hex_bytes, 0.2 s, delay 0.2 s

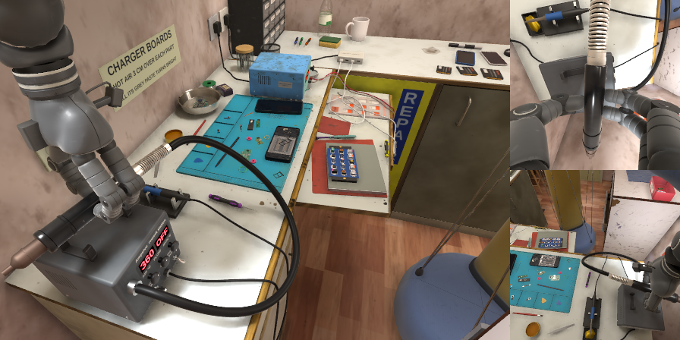R -241 328 305, -2 100 -9, 86 -3 -52, 26, tips 0 -26 159, 15 22 159, -15 22 160. Base. Camera 1382, -2 66 75, 100 4 0

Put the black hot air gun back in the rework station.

7FC7CF88A80C7FD7A5ED2800800800800800800800800800800800800
